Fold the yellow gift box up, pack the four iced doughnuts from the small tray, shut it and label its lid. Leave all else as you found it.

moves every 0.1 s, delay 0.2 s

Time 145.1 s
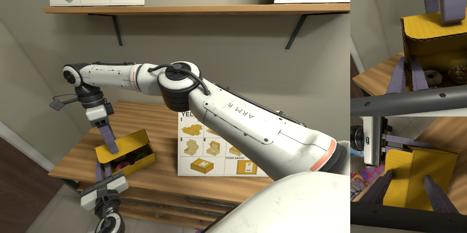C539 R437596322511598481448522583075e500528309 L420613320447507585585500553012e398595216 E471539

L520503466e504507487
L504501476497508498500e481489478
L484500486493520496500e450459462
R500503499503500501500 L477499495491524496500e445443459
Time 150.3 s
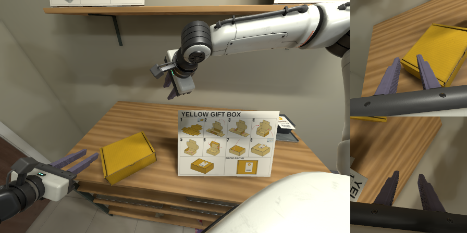C539 R492558367473571565470429564041e583502314 L416600317509553584595521477045e370544199 E471539

R555479544526512508500e537543491 L505495511485507508500
R556478541526511508495e535546487 L504496509486507508505
R558479536525508508500e536545478 L503497507486507507500e517470528
R560481532523506507500e535541471 L503498506486507507503e515484526
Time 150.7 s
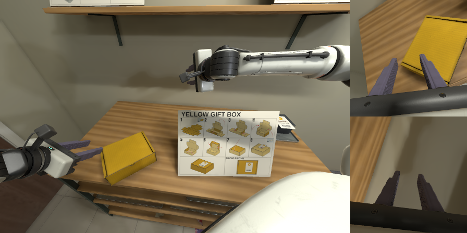C539 R516549387480538590489408537036e601518310 L417597323510571570588526461056e373524214 E471539

R562484527520504505500 L504500505486507508500e514491526
R564487522517502503496 L504500504486508507500e515491525
R565492516512501501500 L504501503486508507500
R566496512508501500500 L504501503486508507500
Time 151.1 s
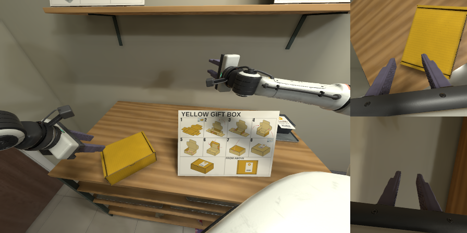C539 R543541401486506599500400506032e616536298 L419597326507585552580526446059e380515226 E471539

R566499507505501499500 L503502503487509507500
R566502503503501499500 L503502503487509507500
R566505499501501500500 L503503503487509507500
R566508495499502500500e506510468 L504503505487509507500
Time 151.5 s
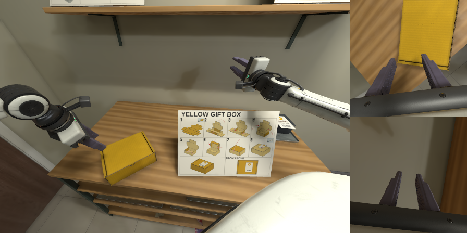C539 R573540405487495599500400495032e625549280 L420597327504595532569521431059e388513237 E471539

R565513491498502500500 L504504505487509507500
R563517488498502500500 L505503505489509507500
R561522485498503500500 L503502503493506505500
R559526483497503500500
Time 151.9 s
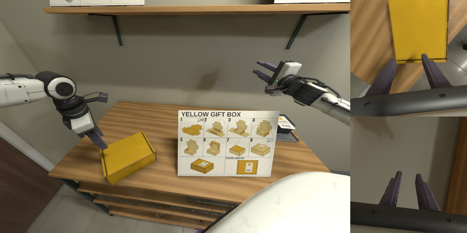C539 R603545402490497599500400497032e628553264 L422598329497599512557512419059e398515250 E471539

R557531480496503500500
R554536478496503500500
R549544477495503501500 L500500500
R543550476494502501500
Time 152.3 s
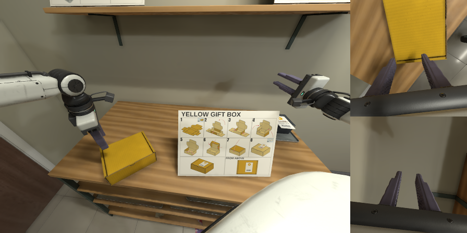C539 R629557394494502600500400501032e629553253 L423599329494599508554510416059e403517254 E471539

R535551476493502500500
R529550476493502499500
R525549477493501500500
R522548477493501500500
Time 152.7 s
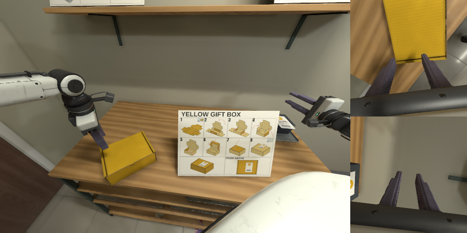C539 R647579383497511599500401511032e628557246 L423599329494599509554510416059e402516254 E471539

R517547477493501499500
R513546477493500499500
R512544477493500500500
R510540479494500500500
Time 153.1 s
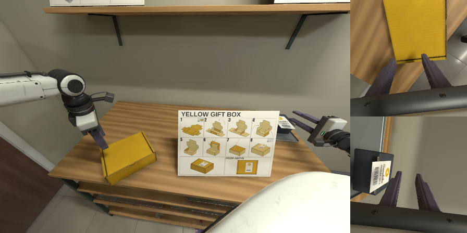C539 R655601373498520598499402520032e627561243 L423599329494599509554511416059e402516254 E471539

R506524488496500500500
R502508496
hold
hold
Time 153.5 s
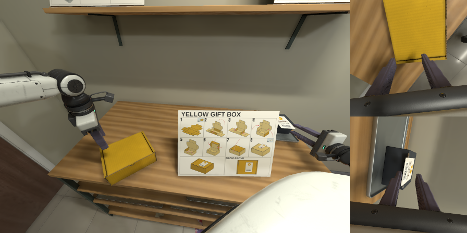C539 R659614366498527596500404527032e625564242 L423599329494599509554511416059e402516254 E471539

R499507506506501500500
R497513513511501500492
R497512518508500500500
R499505519
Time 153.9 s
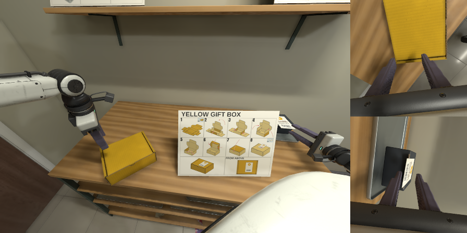C539 R659616367499522598500402522032e624568243 L423599329494599509554511416059e403516254 E471539

R500501512
hold
hold
R500500500500501500476
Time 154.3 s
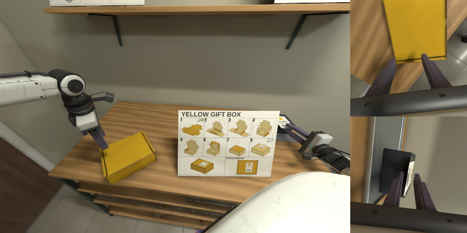C539 R658618374498517599500401517024e621576250 L423599329494599509554510416059e402516254 E471539

R500500500
R500499500
hold
R500501500
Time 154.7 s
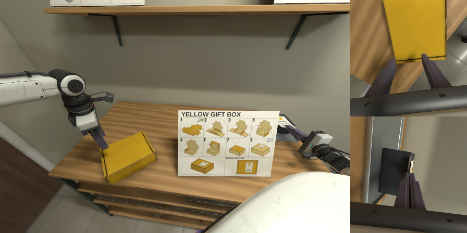C539 R658618374499516599500401516000e621576250 L423599329494599509554511416059e403516254 E471539

R500494501
R500486504
R501481510
R502480516
R502474515
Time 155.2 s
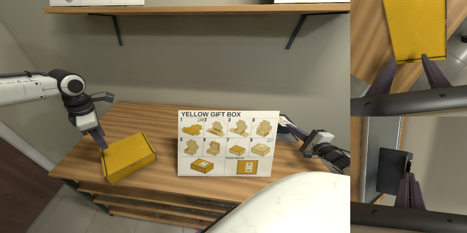C539 R658615374499517599501401517000e622574249 L423599329494599509554510416059e402516254 E471539

R502469510
R500480505
R499493502
R501500500500500500500
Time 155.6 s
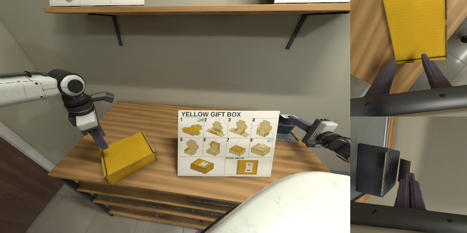C539 R659604380499517599500401517000e625567252 L423599329494599509554510416059e402516254 E471539

hold
R498496500501499500500
R486474501503496503500
R472451501505493506500
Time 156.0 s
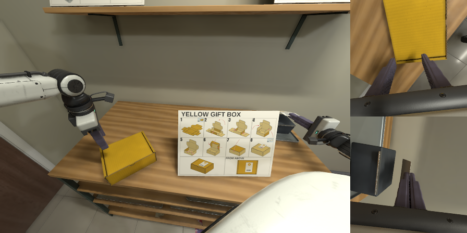C539 R659602380499517598500402517000e626566252 L423599329494599509554510416059e402516254 E471539

R464441499505491506500
R463441497505491505500
R460445497504491504500
R457447496503491503500
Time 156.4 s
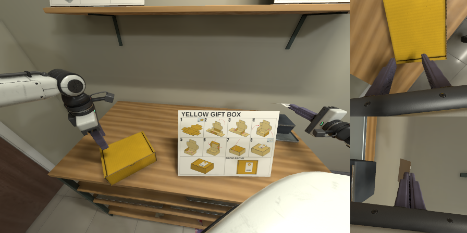C539 R651588381491512599504401512000e628558247 L423599329494599509554510416059e402516254 E471539

R453450494503491502500
R449455493503491502500
R445460495503492502500
R443465497503494502500
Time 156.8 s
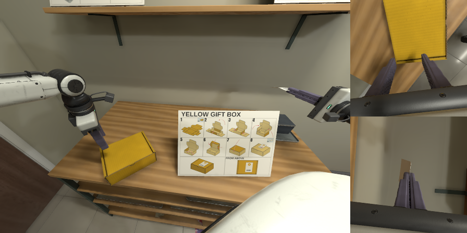C539 R632563379478507597508401509000e629545241 L423599329494599509554510416059e402516254 E471539

R440471500503495502500
R438475503503495502500
R437480507503496503500
R437485510503498503500
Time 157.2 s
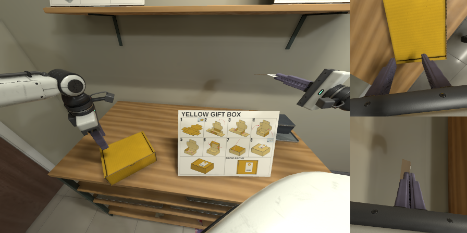C539 R607546377468502595510401506000e629539238 L423599329494599509554510416059e402516254 E471539

R436489512502498502500
R435492512501498502500
R435495510
R435497507500498500500
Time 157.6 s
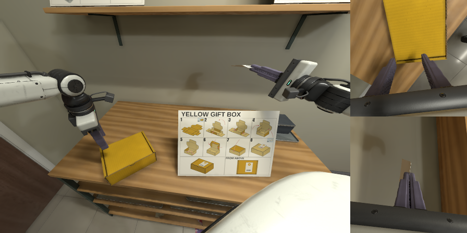C539 R575537381463497593514401503000e630543250 L423599329494599509554511416059e402516254 E471539

R434499504499497499500
R434502501499497498500
R434504497499497497500
R434505493498496497500
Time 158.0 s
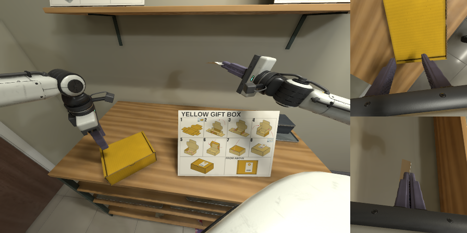C539 R546536384460497592515401503000e628544272 L423599329494599509554511416059e402516254 E471539

R435507489497496496500
R435509485498495495500
R436512481498495495500
R438515478497495495500e456489544
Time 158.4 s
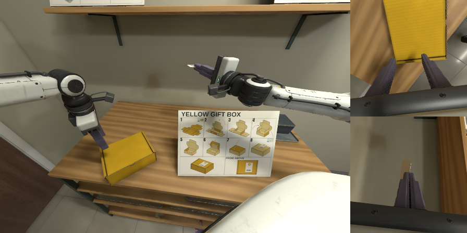C539 R516538381455502589509401507000e617539296 L423599329494599509554511416059e402516254 E471539

R440517474497494495500e453490539
R443520472498494495500e450492534
R446527470497495495500
R448530469497495496500
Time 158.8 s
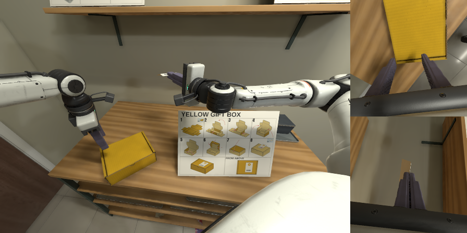C539 R488545371448509585501401510000e598535316 L423599329494599509554511416059e403517254 E471539

R452535467496495496500
R457539466496496496500e447512516
R463544467497497497500e449516510 Le500500500
R468548467497497497500e452523505
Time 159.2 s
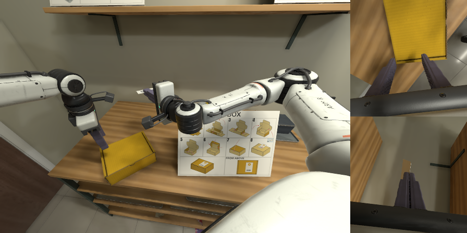C539 R465558357443516581493401515000e574536328 L423599329494599509554511416059e403516254 E471539

R475550469496497497500e462527501
R481549471496497498500e468528497
R485547473497497499500e474529495
R488543474498497499500e478528493
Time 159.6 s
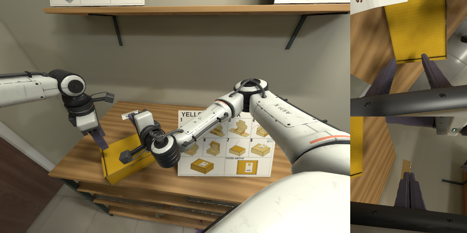C539 R451579343441523577488403520000e553546330 L423599329494599509554510416059e403516254 E471539

R492538478498498499500e484524493
R495531481498498500500e489519494
R497522487499498500500
R498514492
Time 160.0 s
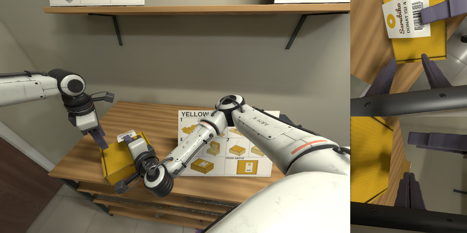C539 R445598332438527574486404522000e543558327 L423599329494599509554511416059e403516254 E471539

R500507496
hold
hold
hold
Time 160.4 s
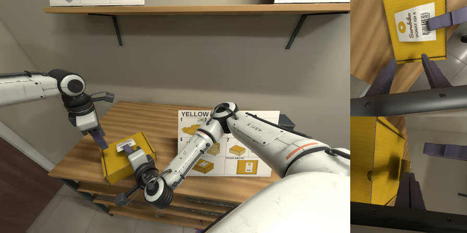C539 R445605327437527573485404523000e540563326 L423599329494599509554510416059e402516254 E471539

R500508496500499500500 L507517508503500502460
R501517493500498500500 L514533517506500503460e512512513
R502520494 L522536523505500503460e522517520
R502517496 L525529526502500501460e529522523
